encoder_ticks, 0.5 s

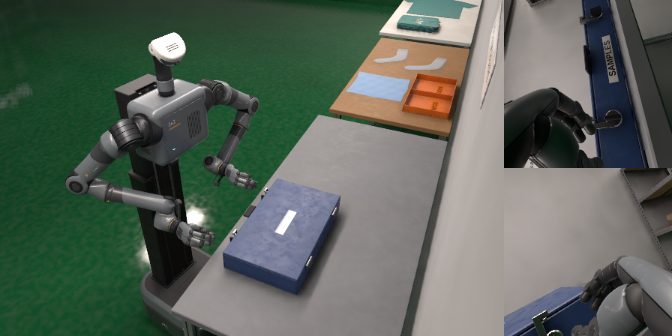R joints -43 33 -32 129 71 36 -1, 376 -172 77, 81 53 -27, 59 -71 38, 29, tips 17 24 124, 26 70 125, 6 70 125, -13 40 66. L joints 2 62 -88 117 -88 -87 64, 311 188 74, 81 52 -28, -59 71 -38, 30, tips 17 -24 123, 26 -70 124, 6 -70 125, -13 -40 67. Torso joints 744. Base. Camera 1210 -1000 1237, -49 64 -59, 81 59 -2
1564,2426,1687,3512,2859,2453,2036,29,17,24,124,26,70,125,6,70,125,-13,40,66,2066,2755,1049,3375,1045,1055,2771,30,17,-24,123,26,-70,124,6,-70,125,-13,-40,67,744,0,0,2048

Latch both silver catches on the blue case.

1540,2517,1715,3536,2765,2464,2005,30,17,24,124,25,70,125,6,70,125,-13,40,67,2028,2761,1061,3389,1025,972,2940,30,17,-24,123,26,-70,125,6,-70,124,-13,-40,66,743,0,0,2048
